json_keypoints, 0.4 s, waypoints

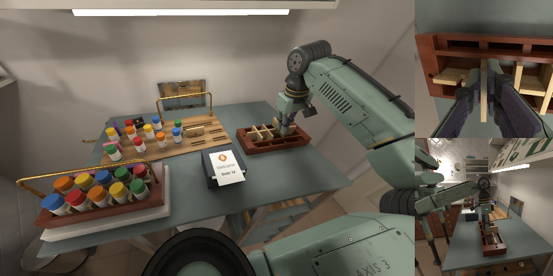R 612 -359 87, 8 -18 -98, -7 98 -19, 7. Base. Head -8 43. Camera 238 -11 420, 72 -10 -68, -13 -99 0
{"arm": {"points": [602.6, -337.4, 205.0, 612.9, -372.6, 89.9, 610.9, -346.1, 84.8]}, "base": [0.0, 0.0, 0.000], "head": [-0.134, 0.752]}

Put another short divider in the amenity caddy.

{"arm": {"points": [611.0, -333.8, 198.2, 613.3, -366.3, 82.3, 611.9, -346.4, 78.5]}, "base": [0.0, -0.1, 0.000]}
